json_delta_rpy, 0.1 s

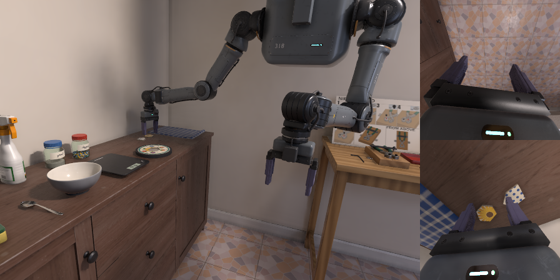R 85 -785 841, 0 0 -100, 98 -18 0, 67. L 454 95 905, 0 0 -100, 0 100 0, 94. Base. Camera 1053 193 1171, -84 -48 -26, -51 86 5

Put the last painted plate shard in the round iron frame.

{"right": {"position": {"x": -5.3, "y": -8.9, "z": -1.7}, "rotation": {"roll": 0.3, "pitch": 0.0, "yaw": 0.6}}}
